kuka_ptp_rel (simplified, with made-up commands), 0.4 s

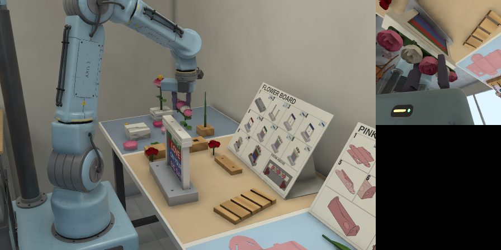R joints -48 10 -32 113 -13 69 123, 432 137 274, 1 0 -100, 78 -63 0, 32. Torso joints 455. Base. Camera -44 -934 663, 38 85 -36, 91 -41 -1

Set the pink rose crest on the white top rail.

PTP_REL {A1 -0.78, A2 -1.90, A3 0.38, A4 5.18, A5 0.67, A6 -4.99, A7 2.44}
GRIP(25.9)
